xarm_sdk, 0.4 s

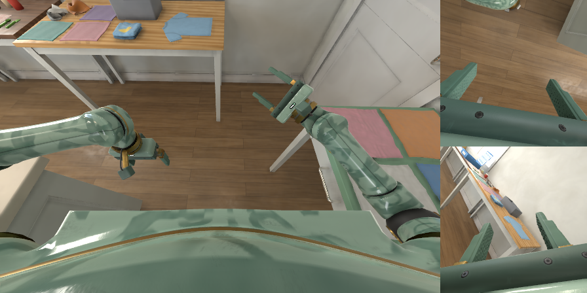R 505 -133 1053, 68 72 12, 31 -42 85, 68. L 321 242 884, 0 0 -100, -1 100 0, 110. Base. Head 0 62. Camera 132 0 1352, 47 0 -88, 0 -100 0
right.set_servo_cartesian([505.4, -133.4, 1052.5, 82.2, -30.7, 140.8])
right.set_gripper_position(529)
left.set_servo_cartesian([321.4, 242.1, 883.7, 179.8, -0.1, -179.6])
left.set_gripper_position(850)
base.move(0.0, 0.0, 0.0)
head.move(0.0, 61.9)

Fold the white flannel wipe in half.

right.set_servo_cartesian([447.3, -87.5, 997.1, 107.1, 5.7, 162.0])
left.set_servo_cartesian([321.2, 242.2, 883.4, 179.8, -0.1, -179.6])
base.move(0.1, 0.0, 0.0)
